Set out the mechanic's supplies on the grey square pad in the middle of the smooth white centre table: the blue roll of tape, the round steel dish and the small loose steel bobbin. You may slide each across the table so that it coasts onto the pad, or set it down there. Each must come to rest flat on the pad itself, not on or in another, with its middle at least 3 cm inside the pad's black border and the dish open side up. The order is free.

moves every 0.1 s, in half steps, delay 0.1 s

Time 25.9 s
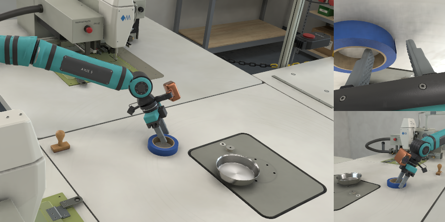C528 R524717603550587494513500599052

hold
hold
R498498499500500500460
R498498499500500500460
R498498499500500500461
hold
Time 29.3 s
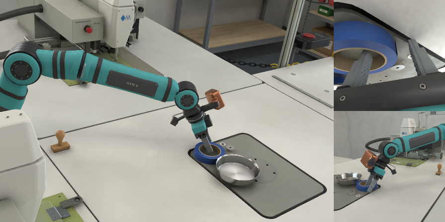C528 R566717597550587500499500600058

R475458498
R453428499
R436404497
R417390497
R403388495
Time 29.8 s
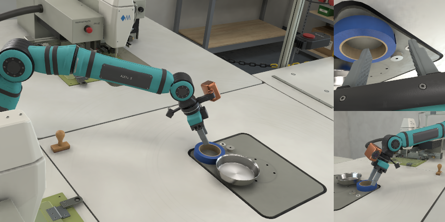C528 R558705597550586500499500600058

R397392494
R397400494
R409414494
R427434496
R452456498
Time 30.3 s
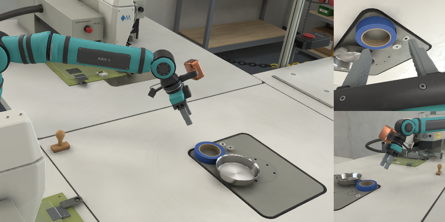C528 R540687596551586500499500600058

hold
hold
R494494498
hold
hold
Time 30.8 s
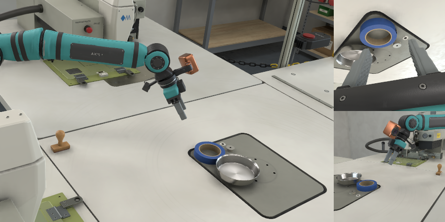C528 R537684596550586500499500600058

hold
hold
hold
hold
hold
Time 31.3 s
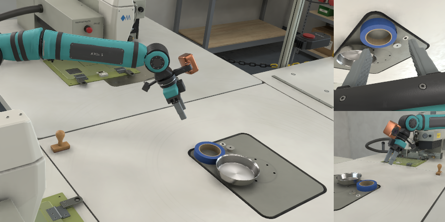C528 R537684596550587500499500600058

hold
hold
hold
hold
hold
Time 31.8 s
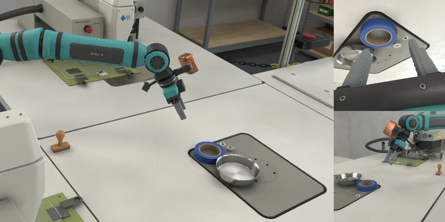C528 R537684596550587500499500600058

done
